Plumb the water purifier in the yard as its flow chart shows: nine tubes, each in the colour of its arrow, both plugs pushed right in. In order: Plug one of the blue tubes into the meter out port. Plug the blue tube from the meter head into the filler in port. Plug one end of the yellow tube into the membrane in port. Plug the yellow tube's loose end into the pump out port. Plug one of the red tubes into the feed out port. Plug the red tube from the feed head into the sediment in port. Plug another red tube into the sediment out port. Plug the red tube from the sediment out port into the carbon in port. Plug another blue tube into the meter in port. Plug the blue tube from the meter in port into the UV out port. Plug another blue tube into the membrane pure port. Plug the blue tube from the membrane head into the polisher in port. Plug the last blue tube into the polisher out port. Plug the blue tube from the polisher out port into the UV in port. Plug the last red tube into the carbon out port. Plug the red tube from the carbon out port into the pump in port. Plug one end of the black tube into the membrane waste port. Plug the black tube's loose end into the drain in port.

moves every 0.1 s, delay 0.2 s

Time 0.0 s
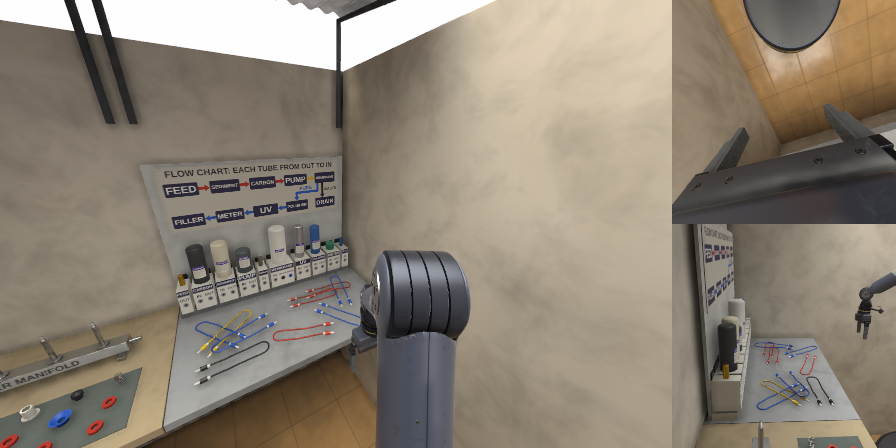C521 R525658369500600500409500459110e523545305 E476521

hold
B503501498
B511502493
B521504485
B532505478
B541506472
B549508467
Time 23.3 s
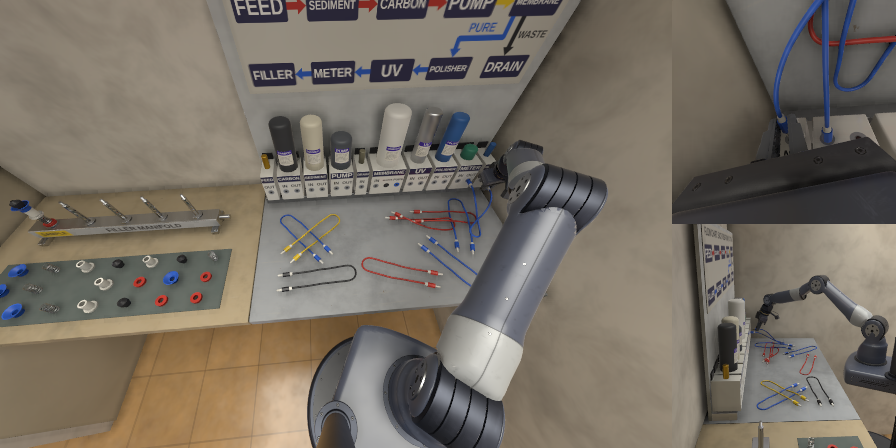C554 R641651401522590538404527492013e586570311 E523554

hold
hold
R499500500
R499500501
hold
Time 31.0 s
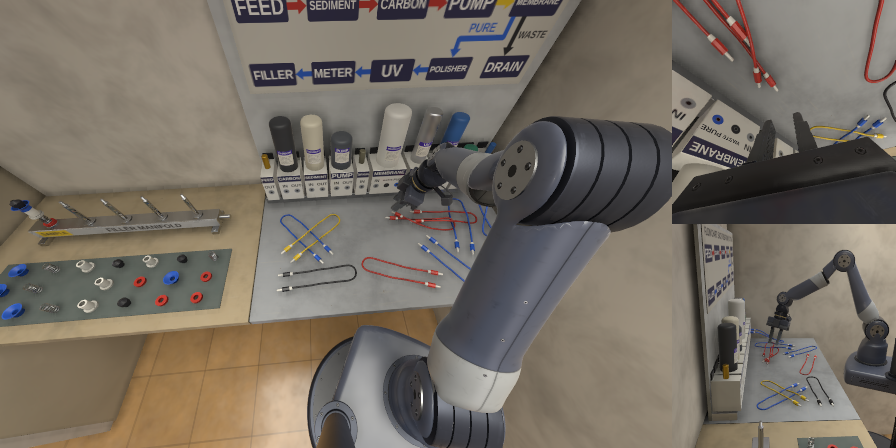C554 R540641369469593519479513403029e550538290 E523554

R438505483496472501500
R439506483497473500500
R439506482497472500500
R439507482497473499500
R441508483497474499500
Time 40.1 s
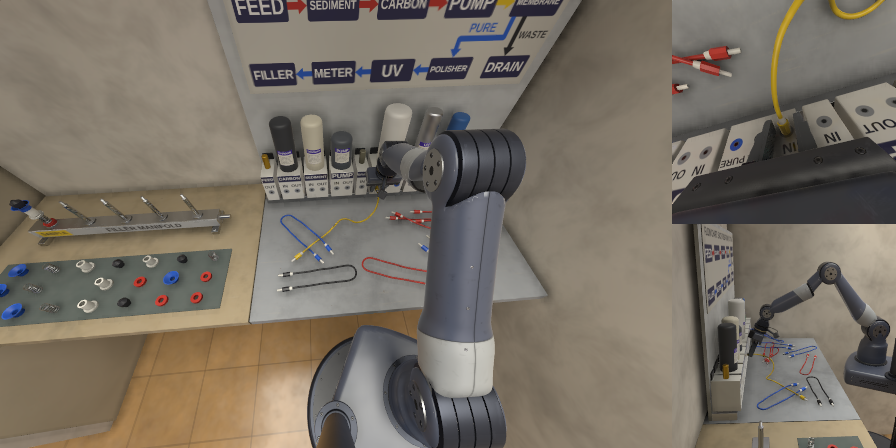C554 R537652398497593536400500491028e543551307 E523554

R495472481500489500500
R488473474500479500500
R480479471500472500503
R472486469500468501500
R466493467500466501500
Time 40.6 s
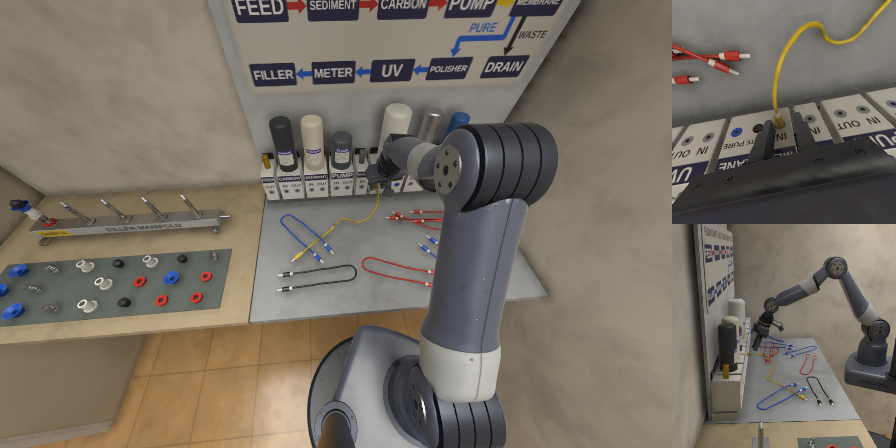C554 R533641390489593534405500468028e543542297 E523554

R461498465500464500500
R457501464500463500500
R455504463500463500500
R454506463500463501500
R453508463500463501500
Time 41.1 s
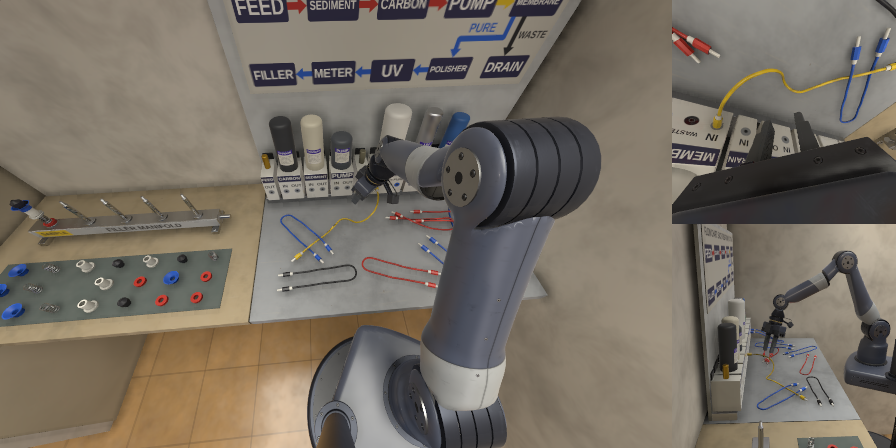C554 R512639371470593520445500417031e539538290 E523554

R455510464500463500500
R456511465500463500500
R458513467500463500500
R461515469499463501500
R465518473499464501500
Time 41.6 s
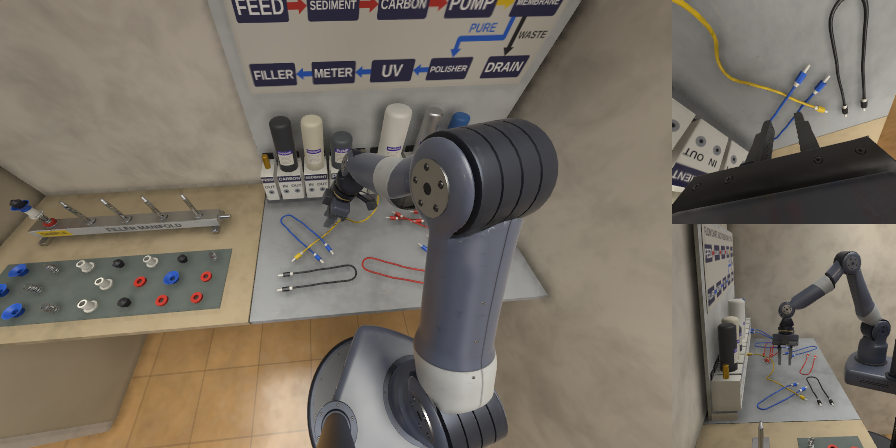C554 R487645352465593496512501401031e529540291 E523554

R471523477500465501500
R480525483500470500500
R489525489500480500500
R495518494500490501500
R499508498
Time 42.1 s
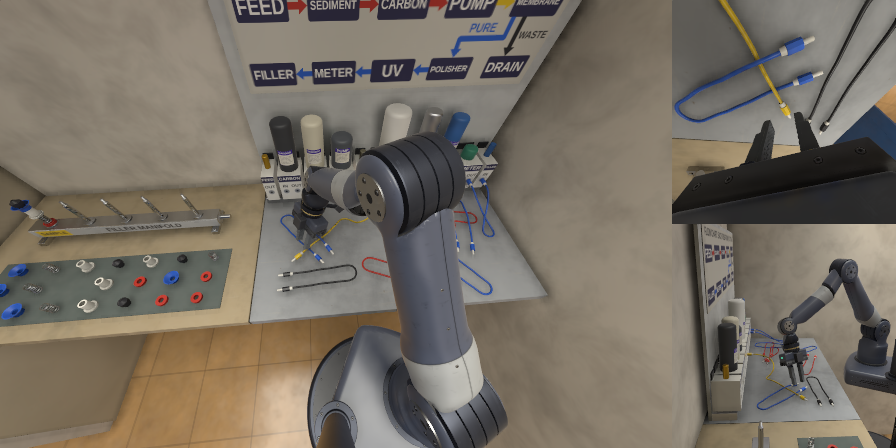C554 R471657340474593475568499427031e517549298 E523554

hold
hold
hold
hold
hold
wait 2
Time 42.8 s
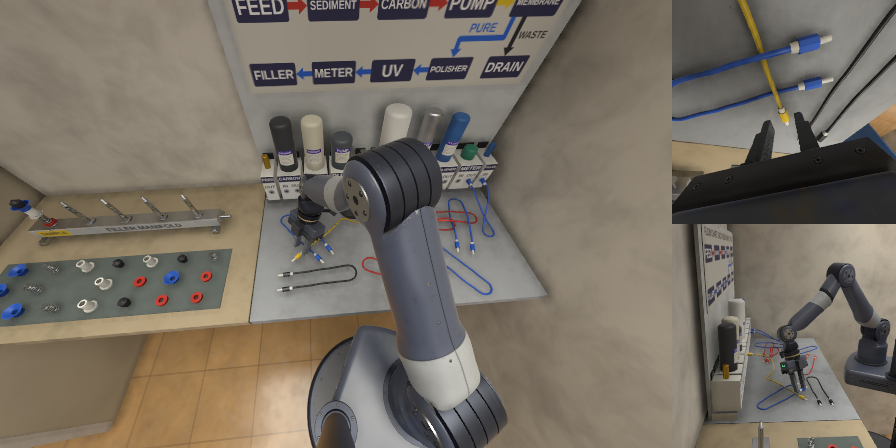C554 R470661339475593474572500430031e516551299 E523554

R498507498502501498500
R495515495504501496500
R495516495503501497500
R498511496
R499509497
R499507497
R499504498
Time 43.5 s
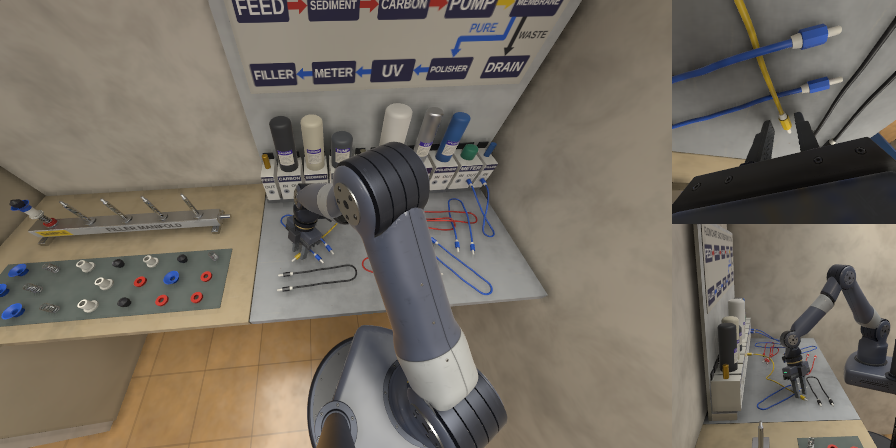C554 R468667338478595478571500429031e512553300 E523554

R500501499500500500469
hold
hold
hold
hold
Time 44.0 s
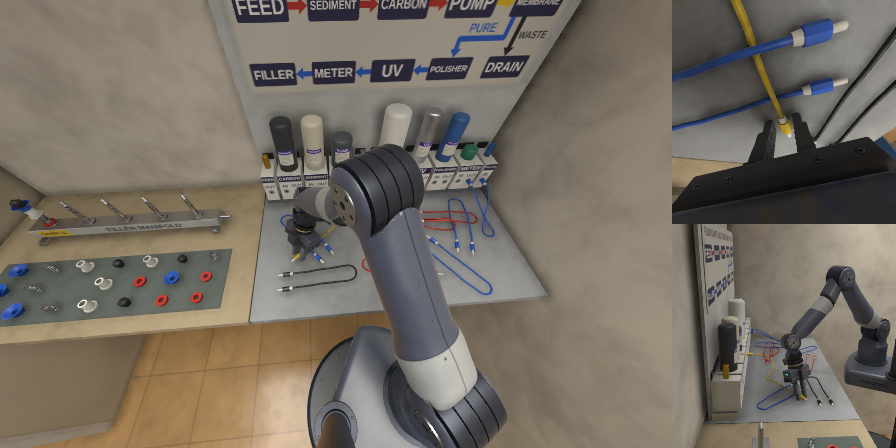C554 R468669337478595478571500429017e512554300 E523554

hold
R501497499
R501488500
R502475501500503500500
R506462506500514501500
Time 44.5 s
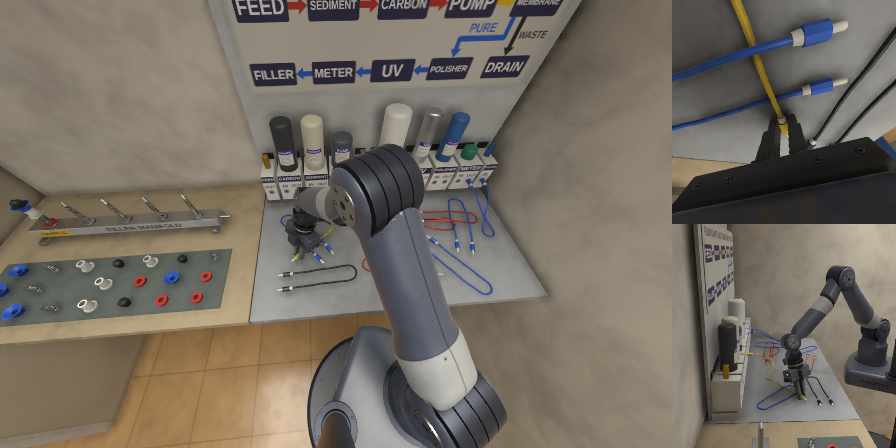C554 R468668337478595478571500429013e512552299 E523554

R512456512500525501500
R517462519500531500500
R521472524500533500500
R525479528500535501500
R527483530500535501500
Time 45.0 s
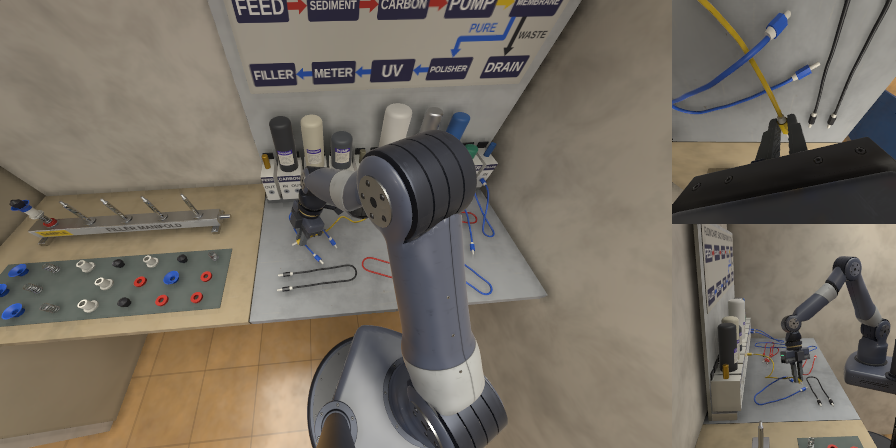C554 R473649344470595488538500407013e523542291 E523554

R528487532500535500500
R529489533500535500500
R529491533500534501500
R529493533501535501500
R529496532501535500500
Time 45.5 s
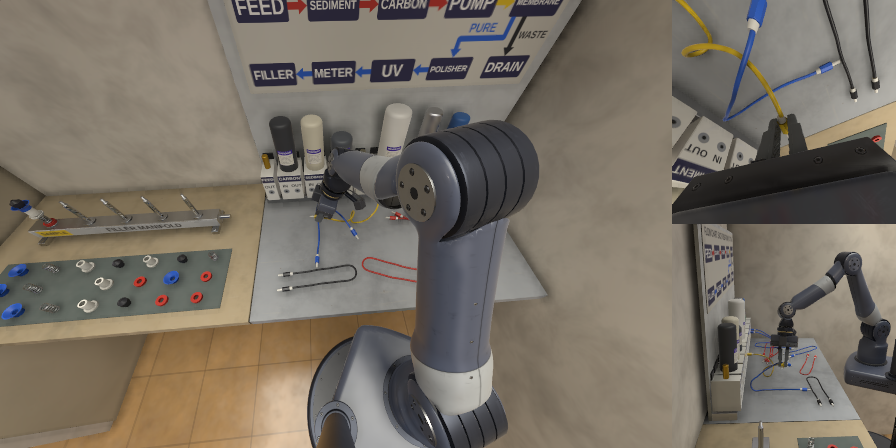C554 R488641362468594509472500404013e531539290 E523554

R528497531501534500500
R525500529501533500500
R523502527501532500500
R520505524501530500500
R517508520501528500500
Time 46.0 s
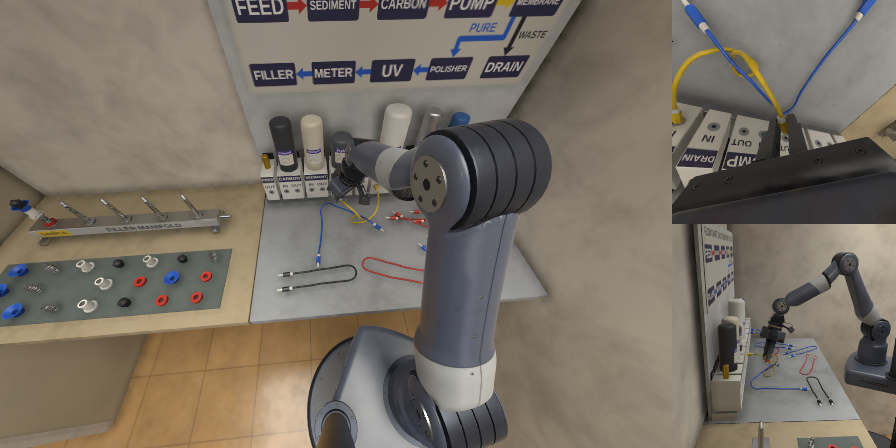C554 R503640379479594528420500440013e533541294 E523554

R513513516501527500500
R509518513500524500500
R505520509500517500500
R503519505501510500500
R501511502
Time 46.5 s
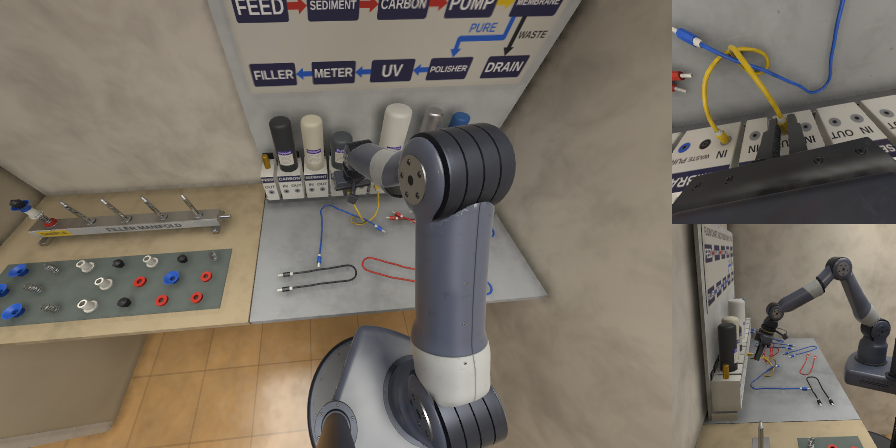C554 R510647389495594535401500485013e531547301 E523554

R500503500500501501500
R501499499
R501499498500500500500
hold
hold
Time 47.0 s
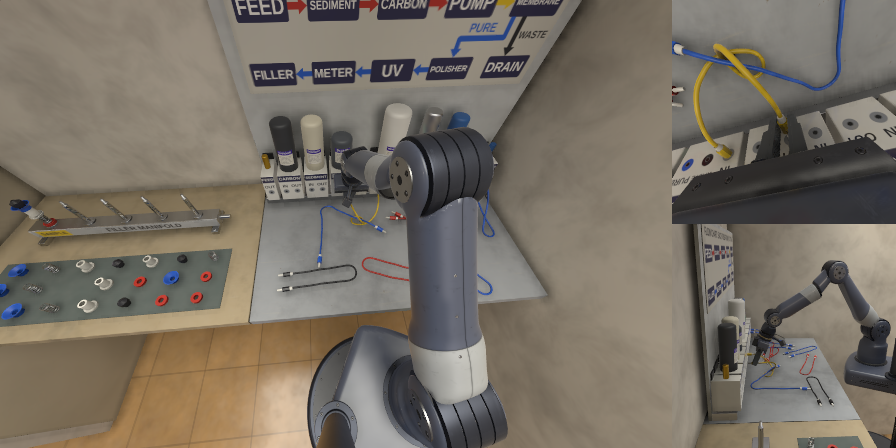C554 R511652390497593536400500491013e530549303 E523554

hold
R501499502
R501499505
R501499506
R500499506
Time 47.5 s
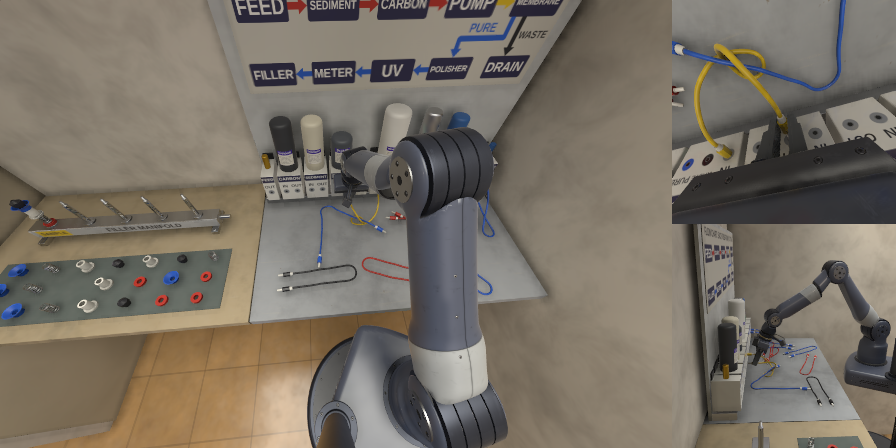C554 R510652391497593536400500491013e530549304 E523554

R500499509
R499499512501500500500
R499499512
R500499512
R500499513
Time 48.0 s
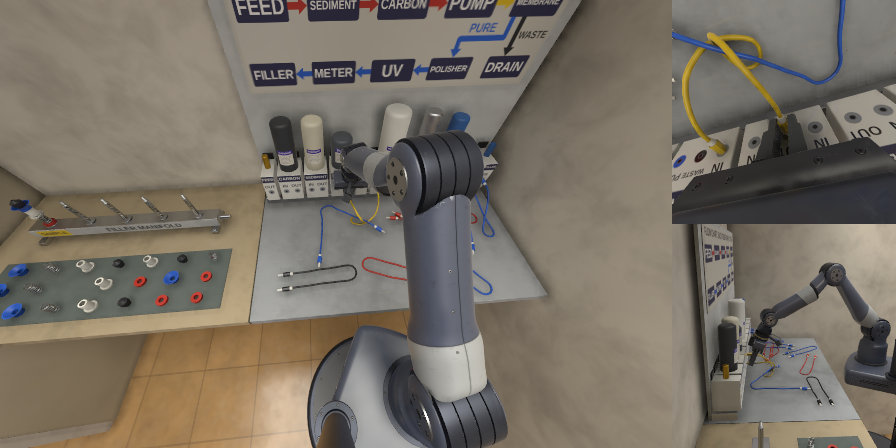C554 R510652396497594535400500491013e530552307 E523554

R499499515503500501500
R499499515
R499499516
hold
R500499514
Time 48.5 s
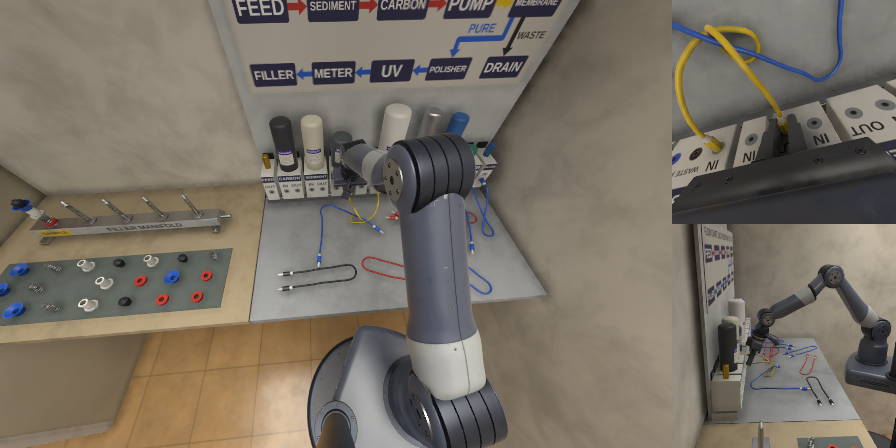C554 R510652398497594533400500491013e530554309 E523554

R500498508
R501498501504500500500
R501498498
R501498497
hold
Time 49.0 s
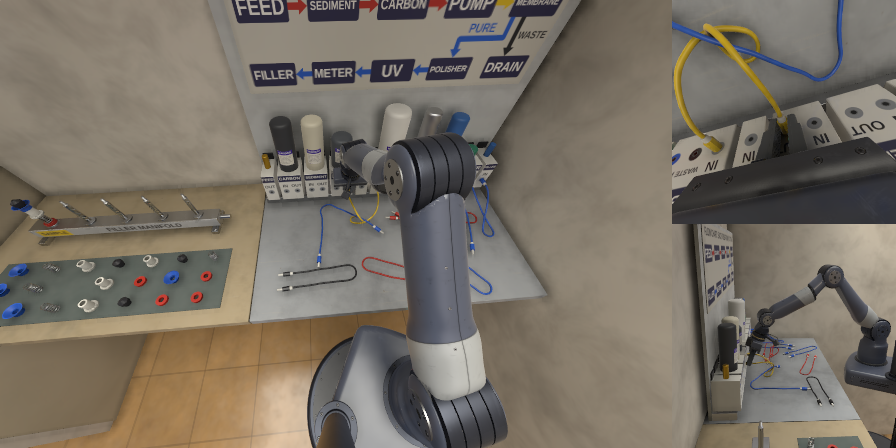C554 R510652397497594534400500491013e530553307 E523554

hold
R501497497501500500515
hold
R501498498
hold
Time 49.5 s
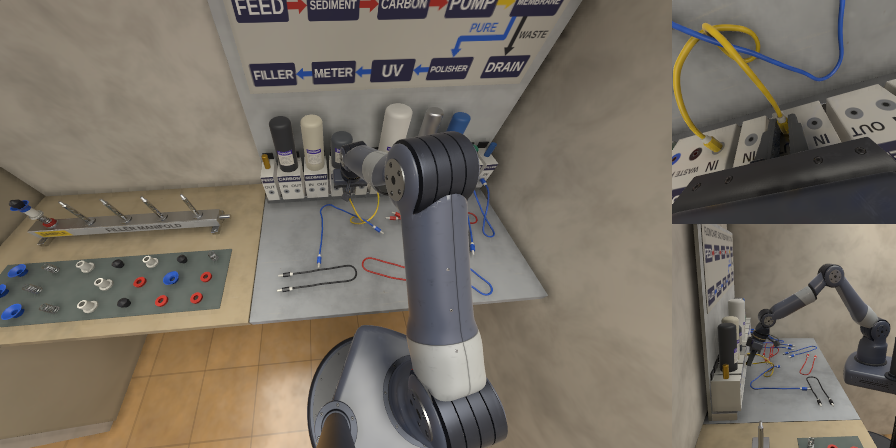C554 R510652396497593536400500491024e530552306 E523554

R502492496500498500500
R505478489500496500500
R512470484500491500500
R520473484500484500500
R529481487500481500503
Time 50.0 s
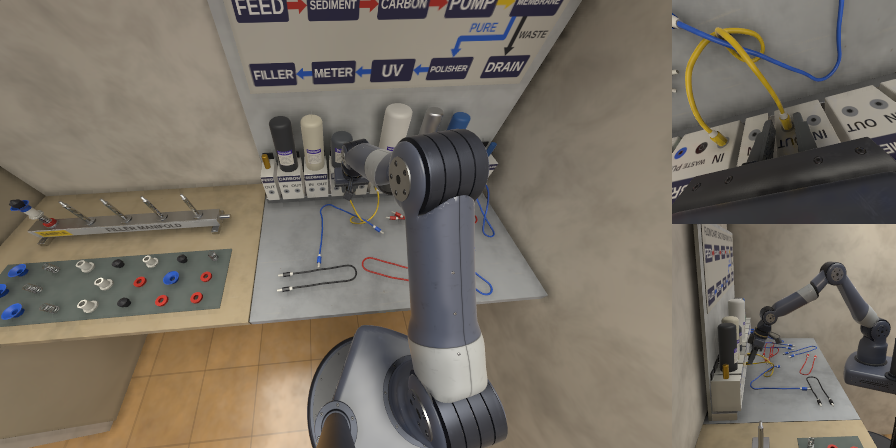C554 R512646393495593536401500486028e533547301 E523554

R533489490500480501500
R537495493499479500500
R539499495499479500500
R542502495500479500500
R546504495501478500500
